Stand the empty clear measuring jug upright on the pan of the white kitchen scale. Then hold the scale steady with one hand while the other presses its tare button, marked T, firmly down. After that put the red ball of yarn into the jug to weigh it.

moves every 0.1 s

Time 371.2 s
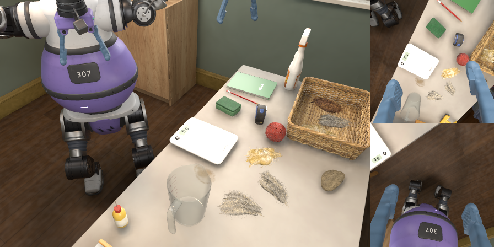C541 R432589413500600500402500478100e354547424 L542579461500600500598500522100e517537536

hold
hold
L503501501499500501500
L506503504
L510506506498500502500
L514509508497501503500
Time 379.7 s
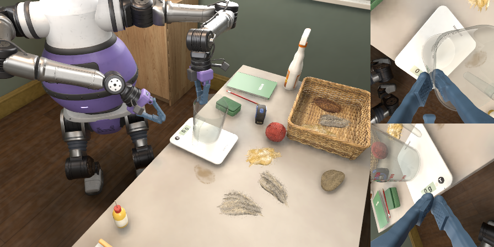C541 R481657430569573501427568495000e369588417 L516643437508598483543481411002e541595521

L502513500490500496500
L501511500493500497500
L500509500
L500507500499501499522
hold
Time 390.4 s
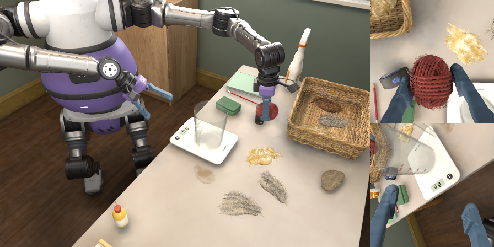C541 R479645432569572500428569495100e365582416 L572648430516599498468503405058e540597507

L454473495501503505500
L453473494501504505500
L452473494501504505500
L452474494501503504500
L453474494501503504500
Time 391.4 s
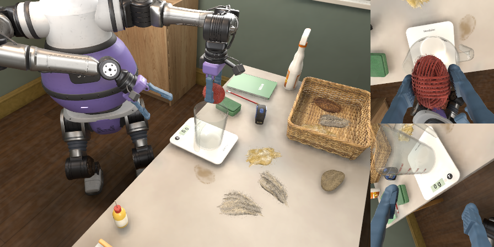C541 R479645432569572500428569495100e365582416 L522626424501600500456501410051e538594499

L498516500
hold
hold
hold
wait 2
L501511500
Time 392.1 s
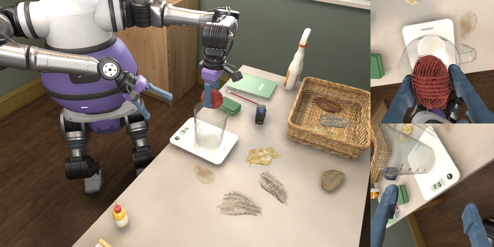C541 R479645432569573500428569495100e365582416 L522631424500600500455500411051e538596500

L501525500
L501537501
L500543501
L500542501
L500538500500500500500
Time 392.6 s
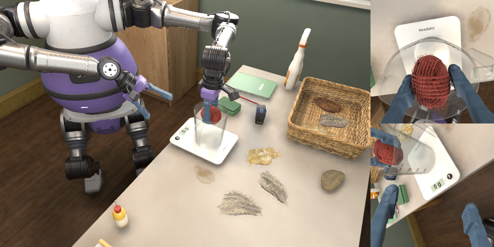C541 R479645432569573500428569495100e365582416 L522650424500600500455500411051e538601503

L500533500
L499528500e499505499
L500520500e500501501
L500514500
L500507500
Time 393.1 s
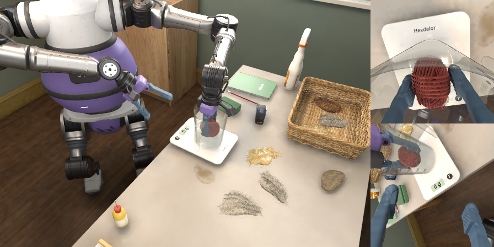C541 R479645432569573500428569495100e365582416 L522664424500600500455500411051e538603503

L500503500
hold
hold
L500499500500500500518
hold
hold
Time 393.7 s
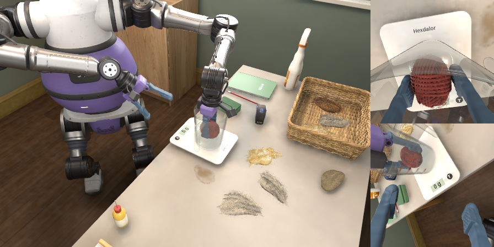C541 R479645432569573500428569495100e365582416 L522664424500600500455500411063e538604503

hold
L500498500
L500489500
L500477500
L500465500
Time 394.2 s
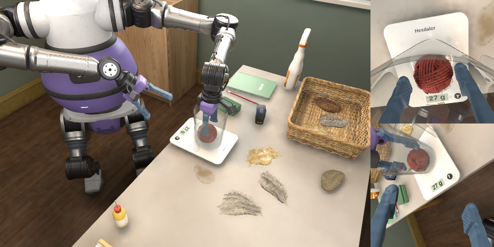C541 R479645432569573500428569495100e365582416 L522659424500600500455500410069e538602503

L500457500
L500454501
L500454502500500500505
L499458511
L499463522501500500518
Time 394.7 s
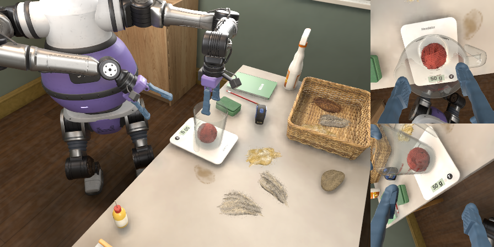C541 R479645432569572500428569495100e365582416 L522635426500600499455500410074e539597503

L500472532
L499481536500500500514
L499487533
L500491526
L500496514
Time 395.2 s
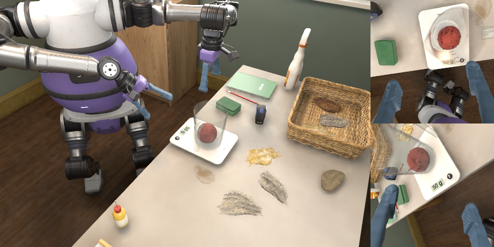C541 R479645432569572500428569495100e365582416 L522625442501600499455499410100e541593518

L500499504501500501500
hold
hold
hold
hold
